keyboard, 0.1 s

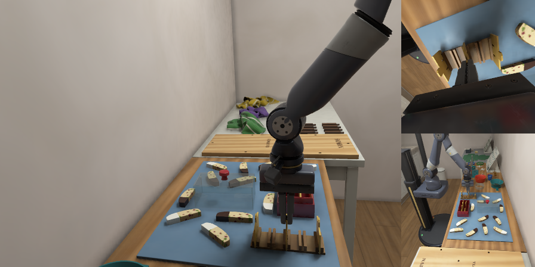R 162 387 621, 0 100 0, -96 -1 27, 2. Base. Camera 463, -2 27 96, 100 8 0

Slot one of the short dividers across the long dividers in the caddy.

> r2 x2
